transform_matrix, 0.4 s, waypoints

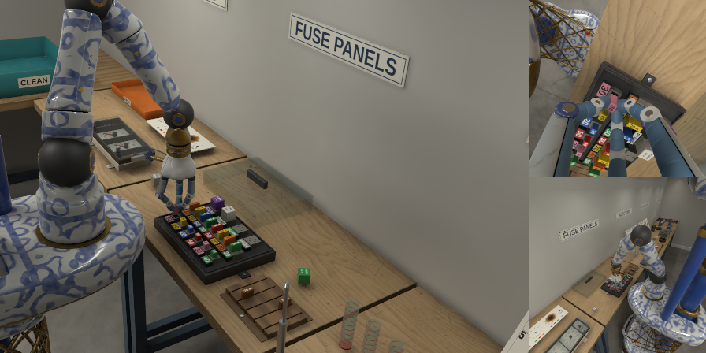R 349 60 79, 0 0 -100, 100 -1 0, 5, tips 0 -21 146, 5 2 147, -5 2 147. Base. Camera -241 -1103 874, 52 71 -48, 82 -56 7
matrix: 0.010 1.000 -0.001 0.349 1.000 -0.010 -0.001 0.060 -0.001 -0.001 -1.000 0.079; gripper: 0.005; thumb: 0.000 -0.021 0.146; index: 0.005 0.002 0.147; middle: -0.005 0.002 0.147
base: 0.000 0.000 0.000

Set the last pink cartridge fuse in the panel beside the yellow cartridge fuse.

matrix: 0.010 1.000 0.002 0.350 1.000 -0.010 -0.002 0.060 -0.002 0.002 -1.000 0.075; gripper: 0.019; thumb: 0.000 -0.001 0.136; index: -0.022 -0.012 0.124; middle: 0.023 -0.014 0.124
